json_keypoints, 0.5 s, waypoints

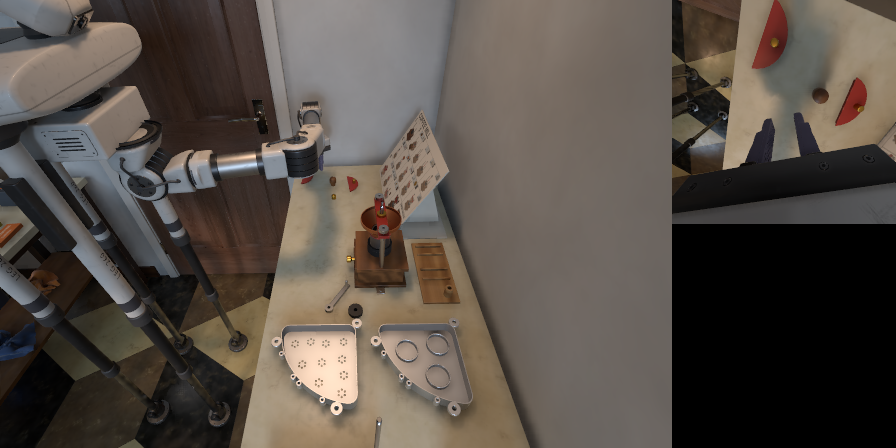R 596 410 105, -1 -1 -100, 87 50 -1, 28. Base. Camera 720 -667 786, -4 74 -67, 100 1 -5
{"arm": {"points": [597.2, 410.9, 225.3, 575.1, 397.5, 105.6, 617.0, 421.6, 104.9]}, "base": [0.0, 0.0, 0.000]}

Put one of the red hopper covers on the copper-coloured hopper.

{"arm": {"points": [560.9, 490.1, 186.6, 551.5, 466.5, 66.9, 569.5, 511.4, 66.4]}, "base": [0.1, -0.1, 0.000]}
